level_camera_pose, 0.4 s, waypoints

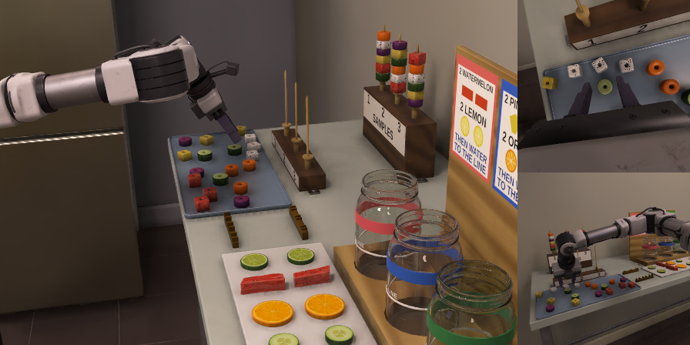R -79 588 1633, 50 86 9, 17 0 -98, 45. Base. Camera 643, -1 39 92, 100 4 0
R480647658550586509517500402045 B500500500

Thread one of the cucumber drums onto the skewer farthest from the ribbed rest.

R480655659550586509517500402026
